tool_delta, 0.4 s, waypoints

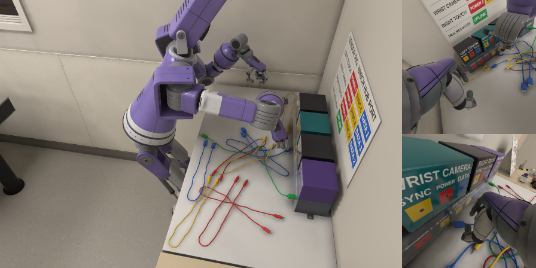R 354 1001 964, 33 94 4, 12 0 -99, 14, tips 17 27 106, 17 68 108, 6 43 75, -10 40 66. L 253 872 1266, -1 98 -17, -92 6 40, 14, tips 17 -26 107, 17 -68 108, 6 -43 74, -10 -40 66. Base. Camera 1041, -2 69 72, 100 3 0

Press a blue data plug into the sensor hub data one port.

R506500536501500496499t500500500i500500499m500500499r500500500 L500500500500500500499t500500499m500500499r499500500
